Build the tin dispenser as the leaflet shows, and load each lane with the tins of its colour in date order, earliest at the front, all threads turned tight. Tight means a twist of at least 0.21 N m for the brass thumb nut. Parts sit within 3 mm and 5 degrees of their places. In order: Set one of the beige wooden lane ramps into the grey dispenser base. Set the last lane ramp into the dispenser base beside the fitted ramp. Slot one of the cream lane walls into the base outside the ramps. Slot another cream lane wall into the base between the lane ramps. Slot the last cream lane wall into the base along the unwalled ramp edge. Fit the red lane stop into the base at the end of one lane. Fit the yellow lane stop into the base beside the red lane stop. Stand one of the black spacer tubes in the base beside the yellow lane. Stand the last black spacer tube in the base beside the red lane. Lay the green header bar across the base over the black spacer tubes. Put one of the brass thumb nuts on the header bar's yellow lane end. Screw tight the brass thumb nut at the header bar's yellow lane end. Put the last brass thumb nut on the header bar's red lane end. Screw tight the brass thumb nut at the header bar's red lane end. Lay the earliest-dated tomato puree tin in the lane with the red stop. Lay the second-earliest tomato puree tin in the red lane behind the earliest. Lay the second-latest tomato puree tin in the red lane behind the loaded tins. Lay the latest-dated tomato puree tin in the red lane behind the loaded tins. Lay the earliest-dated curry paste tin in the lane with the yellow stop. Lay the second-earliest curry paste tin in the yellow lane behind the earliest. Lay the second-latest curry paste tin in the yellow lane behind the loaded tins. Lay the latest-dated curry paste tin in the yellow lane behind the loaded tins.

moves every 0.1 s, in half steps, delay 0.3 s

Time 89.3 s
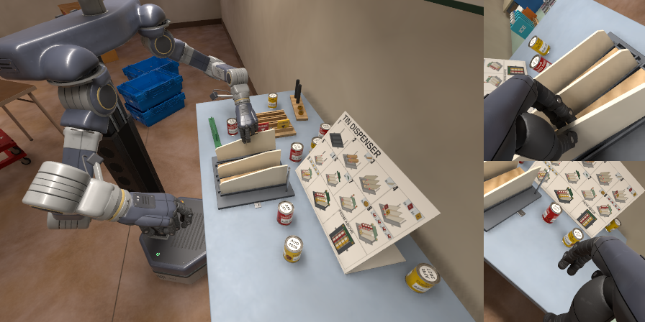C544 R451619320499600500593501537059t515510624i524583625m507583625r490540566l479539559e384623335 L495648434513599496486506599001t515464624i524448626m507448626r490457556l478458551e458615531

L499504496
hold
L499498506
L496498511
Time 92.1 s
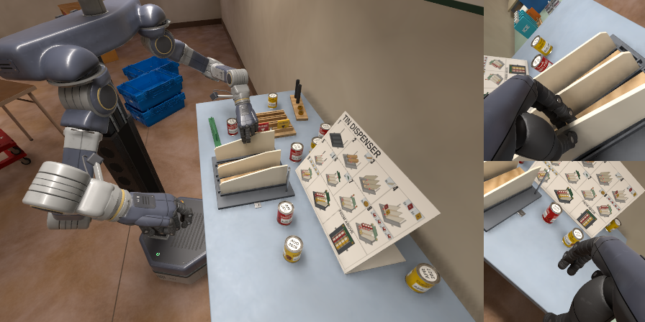C544 R451619320499600500593501537059t515510624i524583625m507583625r490540566l479539559e384623334 L495648434513599493483509598001t515464624i524448626m507448626r490457556l478458551e454618532

hold
hold
L496502501502500498500
L496504499
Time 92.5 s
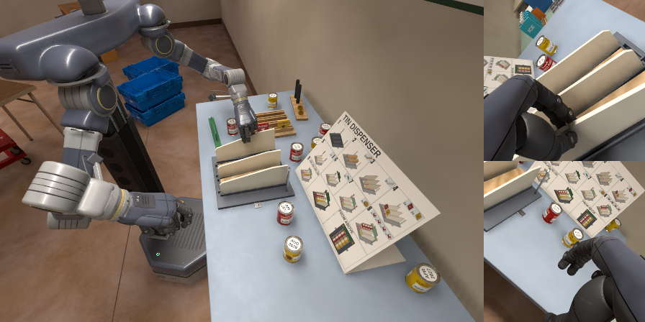C544 R451619320499600500593501537059t515510624i524583625m507583625r490540566l479539559e384623334 L495648434515598492483510598001t515464624i524448626m507448626r490457556l478458551e454618532

L498506500502500498500
L498508500
L498506498
L499502496
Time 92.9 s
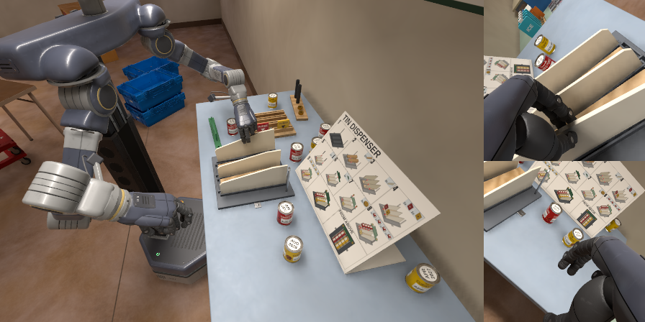C544 R451619320499600500593501537059t515510624i524583625m507583625r490540566l479539559e384623334 L495649434516598494483509598001t515464624i524448626m507448626r490457556l478458551e454618532

L498500502
L496500510
L496498513
L497500508
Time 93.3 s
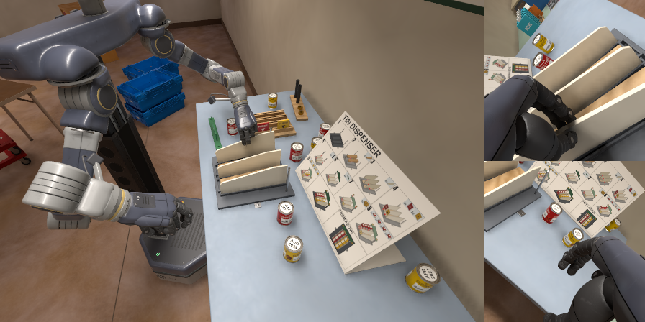C544 R451619320499600500593501537059t515510624i524583625m507583625r490540566l479539559e384623334 L495650433516598494483509598001t515464624i524448626m507448626r490457556l478458551e454619531

L496504499500500502500
L497506495499500504500
L498506498499500504500
L498508500499500504500
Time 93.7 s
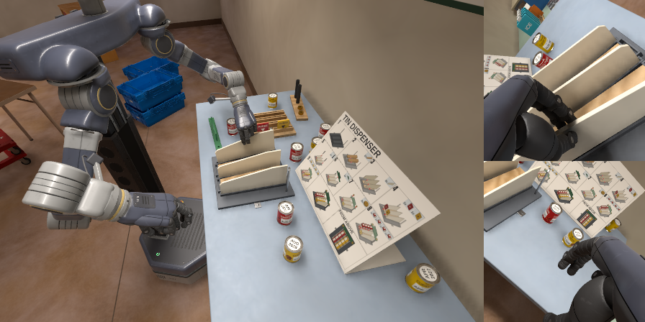C544 R451619320499600500593501537059t515510624i524583625m507583625r490540566l479539559e384623334 L495651434516598494483509598001t515464624i524448626m507448626r490457556l478458551e453619532

L498508502499500506500t502488496m499507496
L502508502499500506500
L504508503497500506500
L504508503497500506500
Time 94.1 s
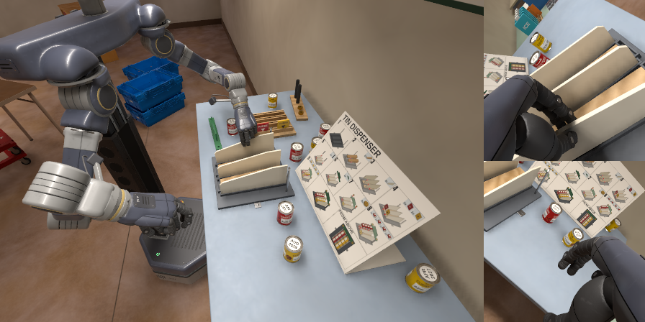C544 R451619320499600500593501537059t515510624i524583625m507583625r490540566l479539559e384623334 L494653433513599494482509598001t515464624i524448626m507448626r490457556l478458551e453620531

L504508503499500504500
L502508502500498502500
L500504502
hold
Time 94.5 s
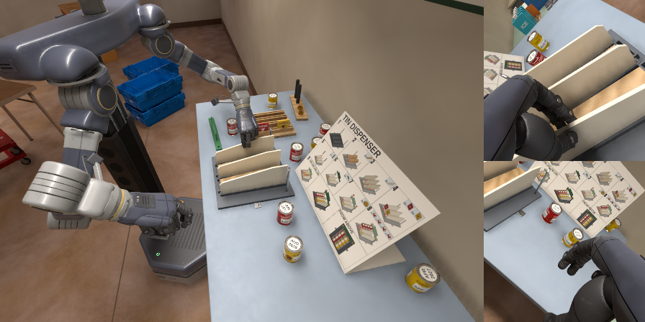C544 R451619320499600500593501537059t515510624i524583625m507583625r490540566l479539559e384623334 L495655434508599492482509598001t515464624i524448626m506448626r490457556l478458551e453620531

hold
Lt501489497m499507497
Lt501495499i499503499m500503499
Lt500501500i500499500m501500500
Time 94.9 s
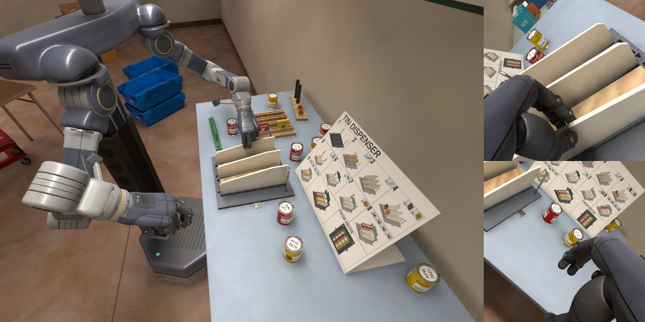C544 R451619320499600500593501537059t515510624i524583625m507583625r490540566l479539559e384623334 L496656434508599492481509598002t515465624i524448626m506448626r490457556l478458551e453620531

Lt500501500i500498500m500498500
Lt500503500i500497500m500497500
Lt500503500i500496500m500496500
Lt500509500i500488500m500488499r500502502l500501502
Lt500514500i500486500m500484499r500501504l500501503
Lt500510500i500486500m500485500r500502507l501502506
Lt500504500m500492500l501501504
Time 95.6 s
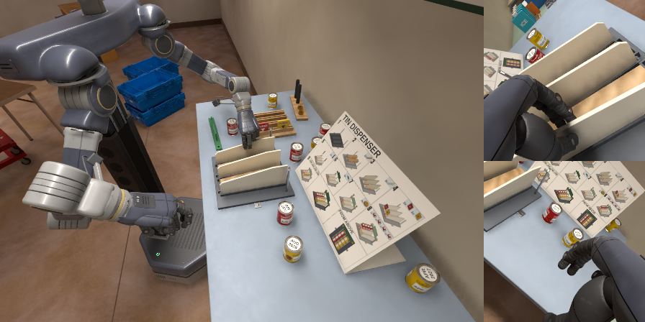C544 R451619320499600500593501537059t515510624i524583625m507583625r490540566l479539559e384623334 L496656434508599492481509598009t515468624i524444626m507444626r490457556l478458551e453620531

Lr500500504
Lr500500502l500500502
Lr500500502
Lr500500502l500500502
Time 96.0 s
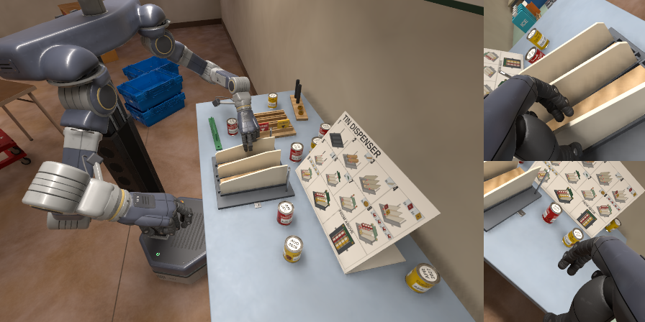C544 R451619320499600500593501537059t515510624i524583625m507583625r490540566l479539559e384623334 L496656434508599492481509598035t515479624i524429626m507428625r490459563l478460556e453620531

Lr500500502
L498486502r500501501e510488504
L498466502r500501501
L502454513500502502500l501501501
L509452528502502502500
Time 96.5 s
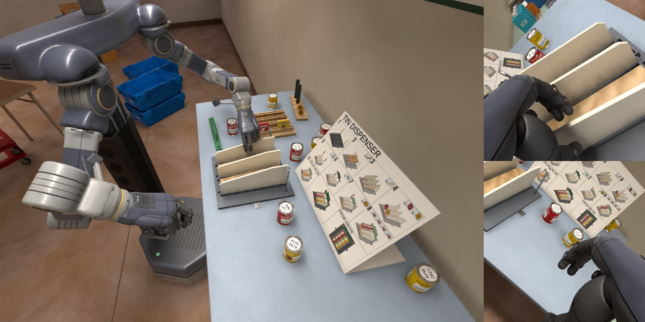C544 R451619320499600500593501537059t515510624i524583625m507583625r490540566l479539559e384623335 L496656434508599492481509598035t515478624i524429626m507428625r490459565l478460559e453619531

L521468552504500503500
L530494574504500503500
L536510585503500505500
L537516590505500505500e479486529
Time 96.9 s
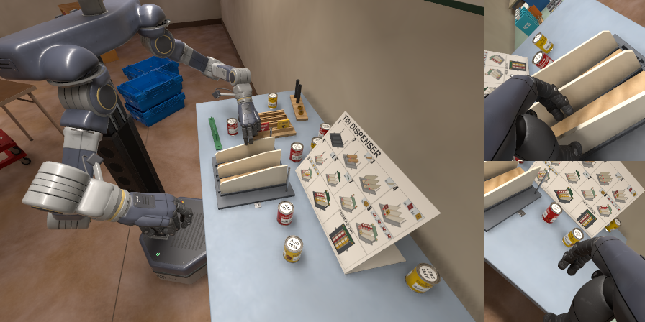C544 R451619320499600500593501537059t515510624i524583625m507583625r490540566l479539559e384623335 L497646438507600493482508598035t515478624i524429626m507428625r490460566l479461560e455615534

L538516588505500505500e483484528
L536516587505500505500e486488522
L535516583505500505500e489490516
L533516579e494490513
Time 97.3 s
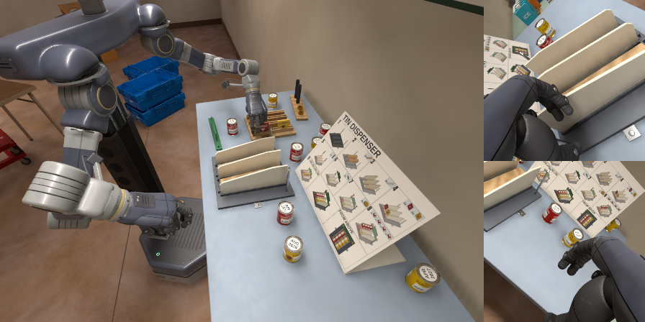C544 R451619320499600500593501537059t515510624i524583625m507583625r490540566l479539559e384623335 L505649457503600496482504598035t515478624i524429626m507428625r490460566l479461560e450612541

L524518561504500503500
L514522537
L505516517
hold
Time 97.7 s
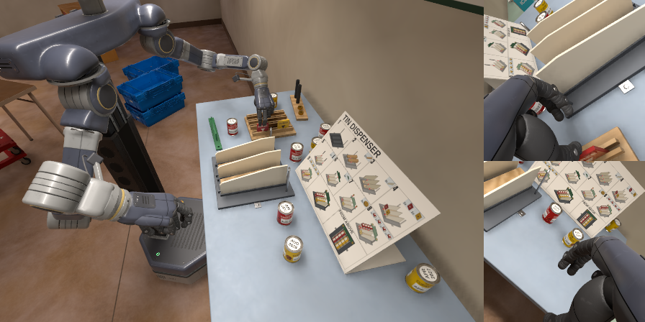C544 R451619320499600500593501537059t515510624i524583625m507583625r490540566l479539559e384623334 L513653475500600499481501598035t515478624i524429626m507428625r490460566l479461560e448611544

hold
hold
hold
hold
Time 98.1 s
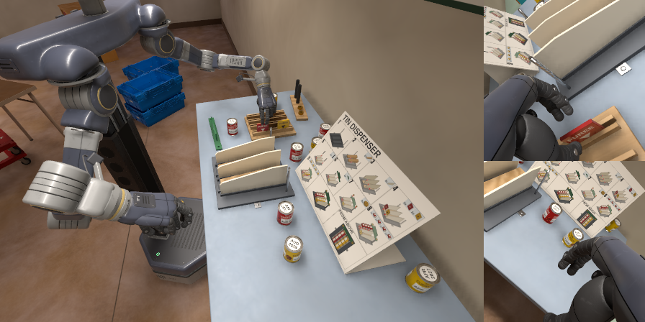C544 R451619320499600500593501537059t515510624i524583625m507583625r490540566l479539559e384623334 L514655478499600500481500598035t515478624i524429626m507428625r490460566l479461560e447611544

hold
L498498500
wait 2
L498502500t500499500i500501500m500501500
L498512500t500495500i500506500m500505500
L498524500
L500530500t500495500i500506500m500505500
L500532502t500496500i500506500m500505500
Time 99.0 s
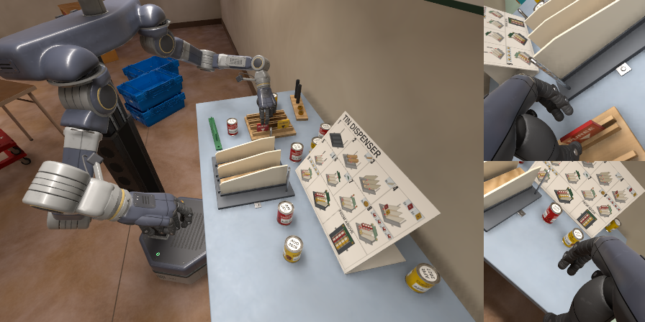C544 R451619320499600500593501537059t515510624i524583625m507583625r490540566l479539559e384623334 L514656478500600500481500598034t515478624i524429626m507429625r490460566l479461560e447612544

L498528502t500496500i500506500m500505500
L498522502t500496500i500506500m500505500
L498512502t500496500i500506500m500505500
Lt500496500i500506500m500505500
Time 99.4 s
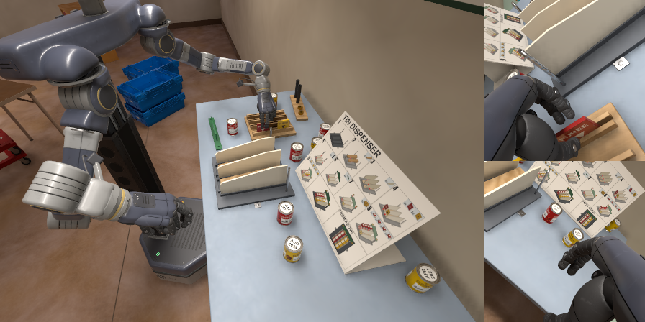C544 R451619320499600500593501537059t515510624i524583625m507583625r490540566l479539559e384623334 L514663478499600500481500598021t515472624i524437626m507436625r490460566l479461560e446615542

Lt500496500i500506500m500505500
Lt500496500i500506500m500505500
Lt499496500m500505500
Lt499499500i499502499m500505500
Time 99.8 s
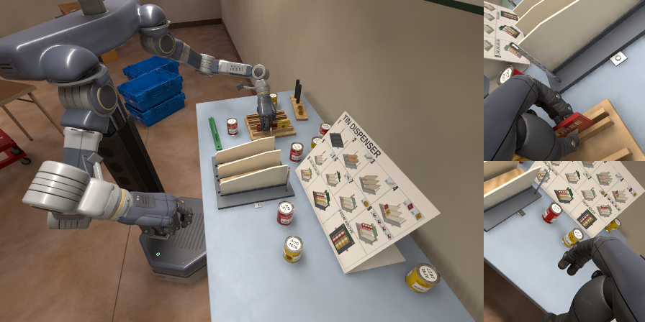C544 R451619320499600500593501537059t515510624i524583625m507583625r490540566l479539559e384623334 L514665478499600500481500598009t516467624i524444626m507442625r490460566l479461560e446615541

Lt500496499i499505498m500501499
Lt501492497i498506497m499502498r500499498l500500498
Lt501487496i498508497m499503497r500500497l501500497
Lt501488496
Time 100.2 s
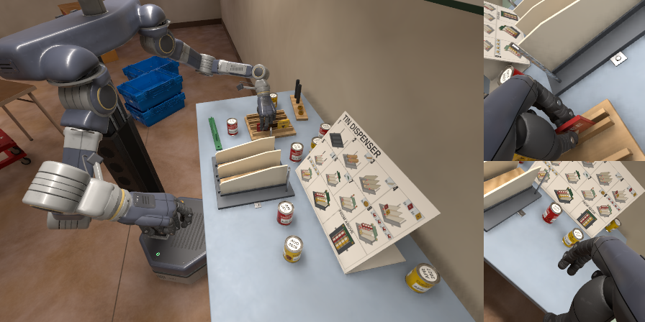C544 R451619320499600500593501537059t515510624i524583625m507583625r490540566l479539559e384623334 L514665478499600500481500598004t515466625i524447626m507447626r490460566l479461560e446615541

L498494500m500504498r500500497l501499497
L498474500i498508497r500500497
L494454497500498498500l500500498e506478513
L477446478500486500500r500500497l500500498
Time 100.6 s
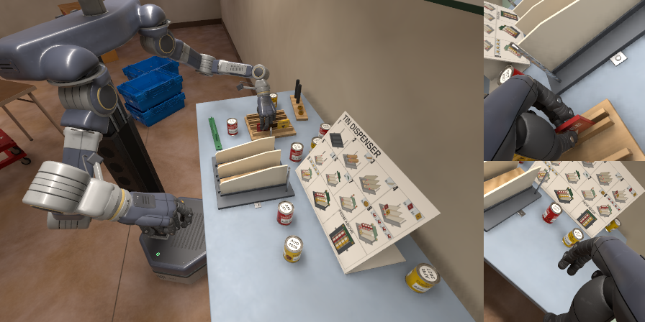C544 R451619320499600500593501537059t515510624i524583625m507583625r490540566l479539559e384623334 L514665478499600500481500598002t515464624i524447626m506447624r490460564l479461557e446615541

L457450454498474502500
L445458440498468502500r500499497l500499498
L442462435498464502500
L442466435498462502500
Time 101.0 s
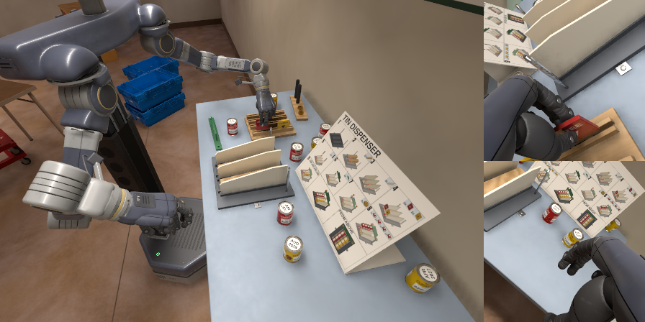C544 R451619320499600500593501537059t515510624i524583625m507583625r490540566l479539559e384623335 L511655474500600500474500597002t515464624i524448626m506446625r490460560l479460554e444613544

L444468438496462501500r500499498l500499498
L444468438496464501500
L444468438497464504500
L444468438497462504500r499499499
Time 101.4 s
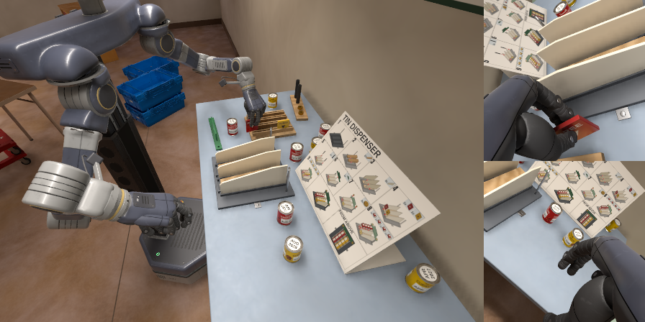C544 R451619320499600500593501537059t515510624i524583625m507583625r490540566l479539559e384623335 L499647459499600498449501586002t515464624i524448626m506446625r490459558l479460552e441617542

L446468438498462502500
L444468438498462502500
L444468438496462501500e564512411
L445472440496462501500e564504399
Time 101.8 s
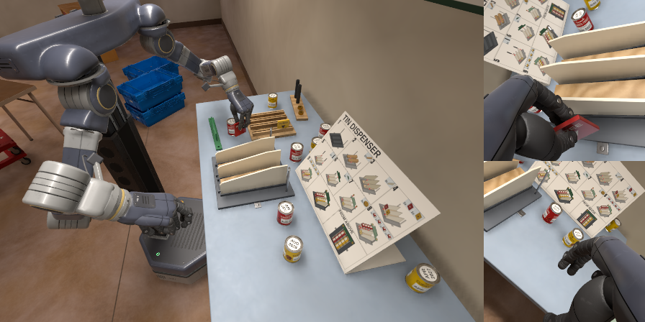C544 R451619320499600500593501537059t515510624i524583625m507583625r490540566l479539559e384623335 L487640445499600496427502568002t515464624i524448626m506446625r490458556l478459551e448622532

L449480443498462502500
L452492449498464502500
L457504456498464502500
L467514468498468502500
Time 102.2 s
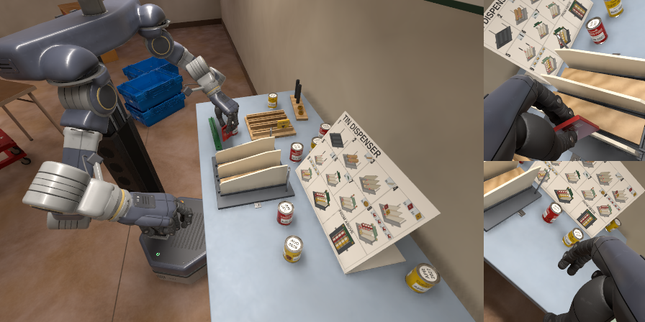C544 R451619320499600500593501537059t515510624i524583625m507583625r490540566l479539559e384623335 L475634431499600493410503544002t515464624i524448626m506446625r490458556l478459551e461624510

L475522478498474502500e508498453
L481528482498476502500e550450470
L484542485498472502500e557440473
L490558490498466502500t503489496r500499500e531462471
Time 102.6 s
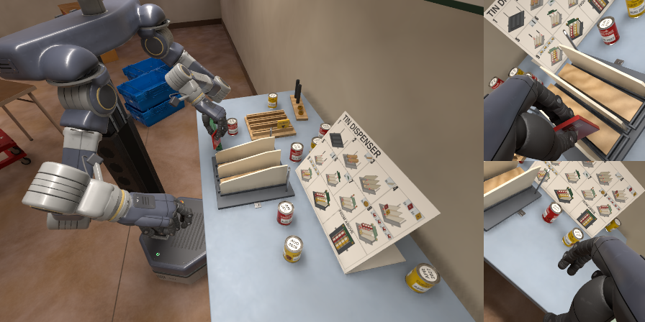C544 R451619320499600500593501537059t515510624i524583625m507583625r490540566l479539559e384623335 L467636422500600491402502520002t515464624i524448626m506446625r490458556l478459551e464625493

L491572494498464502500e506492479
L494576499498466502500e484516489
L496566501498476502500e478526500
L497548504498488502500e485520506
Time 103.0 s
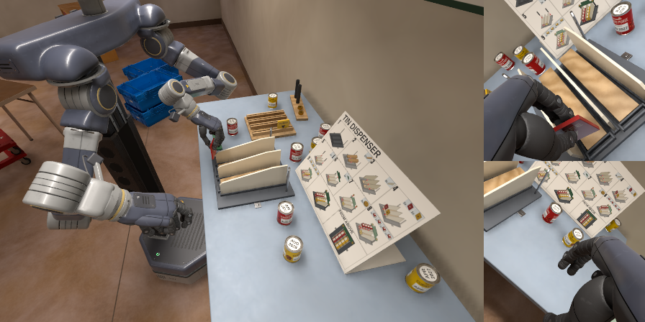C544 R451619320499600500593501537059t515510624i524583625m507583625r490540566l479539559e384623335 L464647418502600490400502496002t515464624i524448626m506446625r490458556l478459551e472617488

L499526504
hold
L498498502500500500500
L498498502
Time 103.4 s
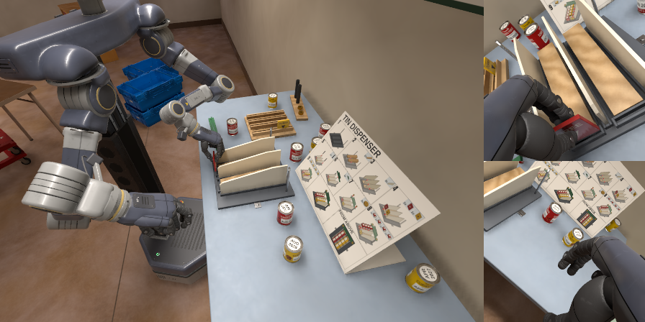C544 R451619320499600500593501537059t515510624i524583625m507583625r490540566l479539559e384623335 L464660418502599489402500481002t515464624i524448626m507446625r490457556l478459551e468621488

hold
L500498502500496500500
L499498504500492498500
L499500504500492498500
